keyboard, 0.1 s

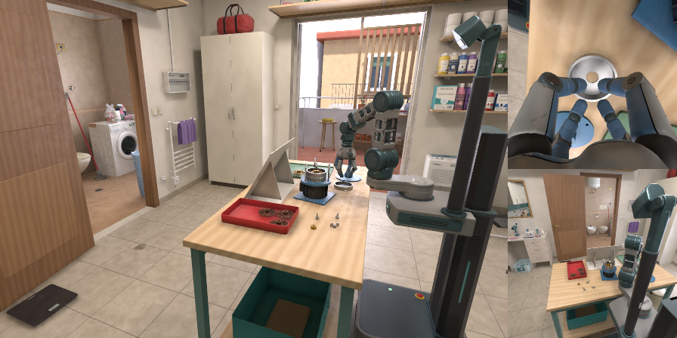R 505 501 1515, 0 100 0, -66 0 75, 31, tips 0 -25 157, 25 0 157, 0 25 158, -25 0 158. Base. Camera 585, 0 29 96, 100 1 0

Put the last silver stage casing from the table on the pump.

> f3 z15 thumb 0 -9 0 index 9 0 0 middle 0 9 0 ring -9 0 0
